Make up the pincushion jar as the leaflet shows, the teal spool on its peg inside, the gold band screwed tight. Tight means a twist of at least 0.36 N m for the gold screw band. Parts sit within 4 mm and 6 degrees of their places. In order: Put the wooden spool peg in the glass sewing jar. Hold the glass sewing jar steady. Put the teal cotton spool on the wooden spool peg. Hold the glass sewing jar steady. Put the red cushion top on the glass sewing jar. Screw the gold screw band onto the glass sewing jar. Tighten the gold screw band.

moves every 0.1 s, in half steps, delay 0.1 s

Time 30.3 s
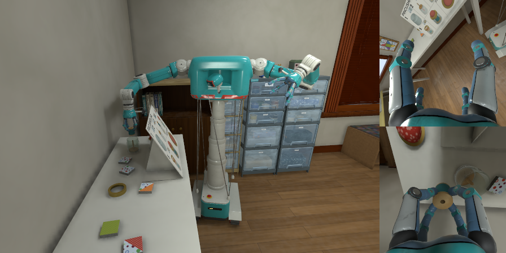C520 R409606543500600500441500419031t500478623i522500622m500523622r477500623e416545616 L615550506428567484487509599126t500573623i573500623m500427623r427500623e687543572

R502488424
R500496444
R500498470499500502500
hold
R499496502
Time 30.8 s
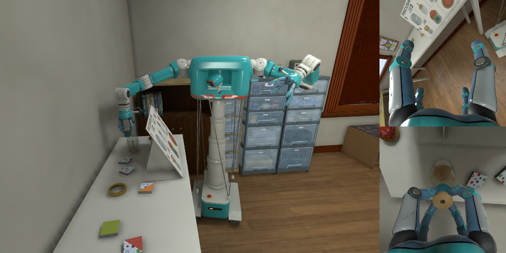C520 R410603525500600501441501419031t500478623i522500622m500523622r477500623e425545597 L616550506428567484487509599126t500573623i573500623m500427623r427500623e687543572

hold
hold
R509500505
R520504509498500499500
R527510510
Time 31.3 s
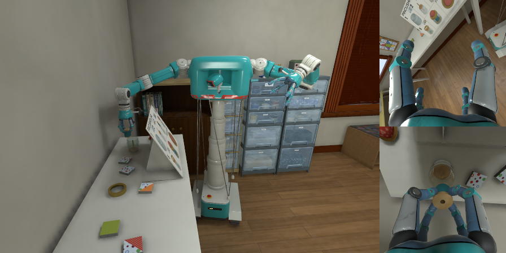C520 R410603526500600500441500419031t500478623i522500622m500523622r477500623e425546597 L616550506428567484487509599126t500573623i573500623m500427623r427500623e687543572

R527516510
R517526507
R507534504
R501536503
R501534503
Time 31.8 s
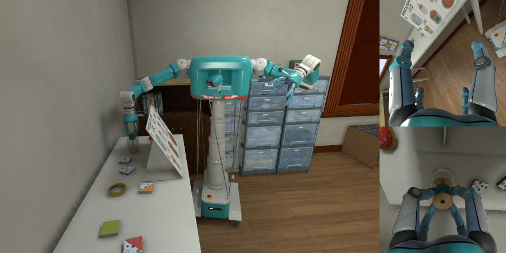C520 R415609527500600500441500419031t500478623i522500622m500523622r477500623e425549600 L616550506428567484487509599126t500573623i573500623m500427623r427500623e687543572

R501528503e504506497
R499518502
R499506502
R502500501
hold
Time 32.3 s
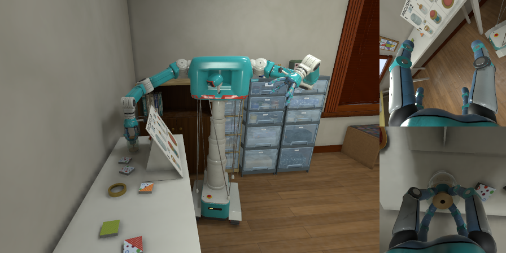C520 R415616527500600500441500419031t500478623i522500622m500523622r477500622e426551599 L616550506428567484487509599126t500573623i573500623m500427623r427500623e687543572

hold
Rt500506498i492500497m500492497r508500497
R499496502t500499500i499500500m500499500r501500500
R499494502t500498500i501500500m500501500r499500500
R499492502t500497500i503500500m500503500r497500500
